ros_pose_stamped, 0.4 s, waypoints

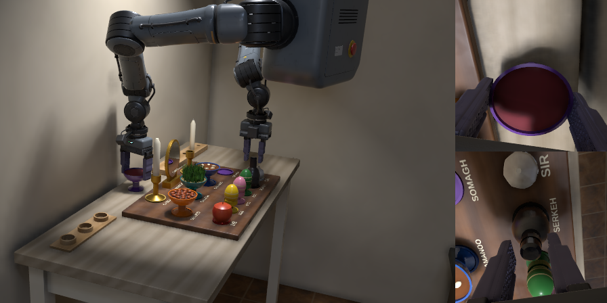R 202 -86 117, 0 0 -100, -97 -26 0, 38. L 490 165 58, 0 0 -100, 100 -1 0, 83. Base. Camera -578 1336 634, 50 -81 -30, -84 -54 7
right_pose: {position: {x: 0.2022, y: -0.0855, z: 0.1169}, orientation: {x: 0.793, y: -0.609, z: -0.001, w: 0.001}}
right_gripper: {position: 0.0375}
left_pose: {position: {x: 0.4904, y: 0.1650, z: 0.0575}, orientation: {x: 0.710, y: 0.704, z: 0.001, w: 0.000}}
left_gripper: {position: 0.0827}
base: {forward: 0.0000, left: 0.0000, turn_left: 0.000}

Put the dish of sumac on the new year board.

right_pose: {position: {x: 0.2160, y: -0.0884, z: 0.1669}, orientation: {x: 0.793, y: -0.609, z: 0.000, w: -0.001}}
left_pose: {position: {x: 0.4931, y: 0.1608, z: 0.0725}, orientation: {x: 0.709, y: 0.705, z: 0.001, w: -0.001}}
left_gripper: {position: 0.0780}
base: {forward: -0.0002, left: 0.0001, turn_left: 0.000}
